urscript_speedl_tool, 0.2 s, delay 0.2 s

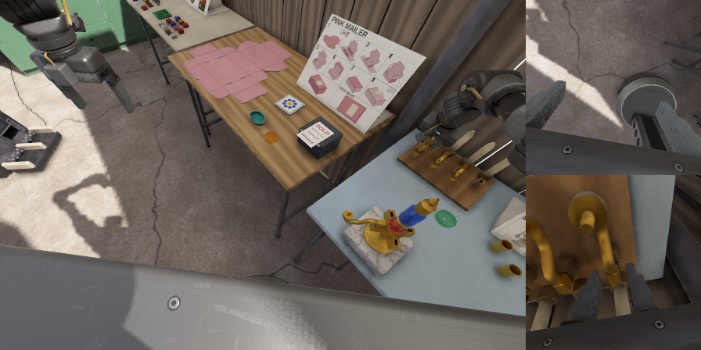R 599 573 511, 32 92 23, -60 1 80, 31. L -367 323 403, 0 100 0, 99 0 -12, 110. Base. Camera 637, 0 84 54, 100 0 0

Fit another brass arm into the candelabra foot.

speedl(in_tool([0.000, 0.000, 0.000, 0.00, 0.01, 0.00]), a=5) # right
rq_move(255) # right
speedl(in_tool([0.000, 0.000, 0.000, 0.00, 0.00, 0.00]), a=5) # left
rq_move(0) # left
set_base([0.000, 0.000, 0.00])
